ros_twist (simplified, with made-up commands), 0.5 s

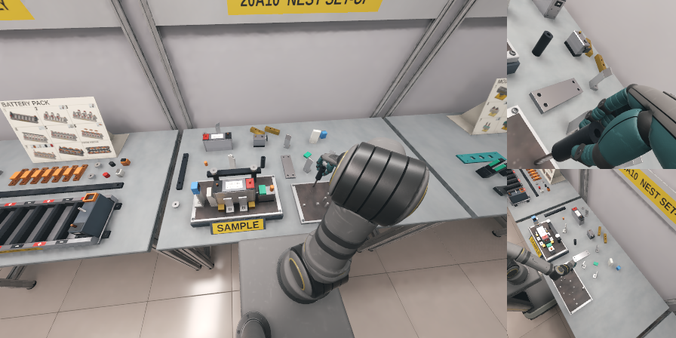R 393 -164 143, 4 3 -100, 97 25 4, 17, tips 11 24 105, 18 53 106, 3 54 107. Base. Head -6 53. Camera 14 151 690, 60 -6 -80, -10 -100 0

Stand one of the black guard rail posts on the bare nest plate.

twist: {linear: {x: 0.000, y: 0.000, z: -0.111}, angular: {x: 0.00, y: 0.00, z: 0.00}}
gripper: {position: 0.002}
thumb: {thumb_x: 0.000, thumb_y: 0.000, thumb_z: 0.000}
index: {index_x: 0.000, index_y: 0.000, index_z: 0.000}
middle: {middle_x: 0.000, middle_y: 0.000, middle_z: 0.000}
cmd_vel: {linear: {x: 0.000, y: 0.000}, angular: {z: 0.000}}
head: {pan: 0.00, tilt: 0.00}
